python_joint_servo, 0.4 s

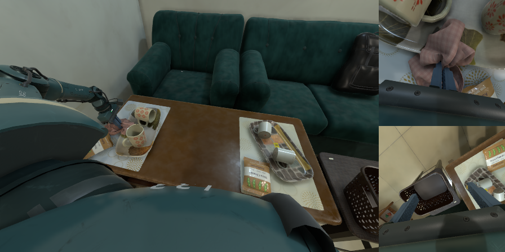R joints 111 73 -97 100 -82 102 -153, 424 -402 844, 0 0 -100, 0 100 0, 110. L joints 71 77 -121 52 -39 54 -108, 335 627 523, 11 -24 -97, -88 -48 2, 3. Torso joints 174. Base. Head 32 49. Camera 96 41 1100, 56 35 -75, 52 -85 0
right.servo_j([1.934, 1.268, -1.686, 1.738, -1.424, 1.781, -2.662])
right.gripper.move(0.110)
left.servo_j([1.233, 1.337, -2.112, 0.911, -0.685, 0.938, -1.884])
left.gripper.move(0.003)
torso.move(0.174)
base.move(0.000, 0.000, 0.000)
head.move(0.550, 0.849)

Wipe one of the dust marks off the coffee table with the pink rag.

right.servo_j([1.935, 1.264, -1.686, 1.735, -1.424, 1.783, -2.661])
left.servo_j([1.290, 1.341, -2.127, 1.131, -0.827, 0.817, -1.671])
left.gripper.move(0.000)
